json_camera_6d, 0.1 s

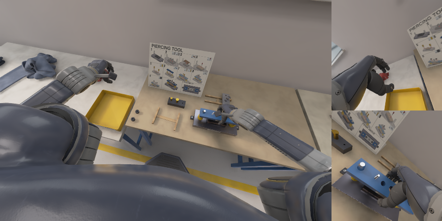R 320 38 655, -2 48 87, 19 -86 48, 69, tips 15 5 124, 21 88 126, 4 88 126, -13 88 122, -28 91 108. L -286 -179 571, -3 14 99, 7 99 -14, 43, tips 15 -18 124, 24 -75 126, 6 -75 126, -10 -40 66, -21 -39 59. Base. Head 14 62. Camera 694, 0 -47 -88
{"right": {"position": [0.320, 0.038, 0.655], "rotation": [-0.981, -0.177, 0.080, 0.193, -0.857, 0.478], "gripper": 0.069, "thumb": [0.015, 0.005, 0.124], "index": [0.021, 0.088, 0.126], "middle": [0.004, 0.088, 0.126], "ring": [-0.013, 0.088, 0.122], "little": [-0.028, 0.091, 0.108]}, "left": {"position": [-0.286, -0.179, 0.571], "rotation": [0.997, -0.070, 0.036, 0.075, 0.988, -0.136], "gripper": 0.043, "thumb": [0.015, -0.018, 0.124], "index": [0.024, -0.075, 0.126], "middle": [0.006, -0.075, 0.126], "ring": [-0.010, -0.040, 0.066], "little": [-0.021, -0.039, 0.059]}, "base": [0.000, 0.000, 0.000], "head": [0.247, 1.082]}

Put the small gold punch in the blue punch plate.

{"right": {"position": [0.320, 0.034, 0.647], "rotation": [-0.981, -0.177, 0.080, 0.193, -0.857, 0.478], "gripper": 0.069, "thumb": [0.015, 0.004, 0.124], "index": [0.021, 0.088, 0.126], "middle": [0.004, 0.089, 0.126], "ring": [-0.012, 0.089, 0.122], "little": [-0.028, 0.091, 0.108]}, "left": {"position": [-0.286, -0.179, 0.571], "rotation": [0.997, -0.071, 0.035, 0.075, 0.988, -0.136], "gripper": 0.043, "thumb": [0.014, -0.017, 0.124], "index": [0.024, -0.076, 0.126], "middle": [0.006, -0.075, 0.126], "ring": [-0.010, -0.040, 0.065], "little": [-0.021, -0.039, 0.059]}, "base": [0.000, 0.000, 0.000], "head": [0.247, 1.080]}
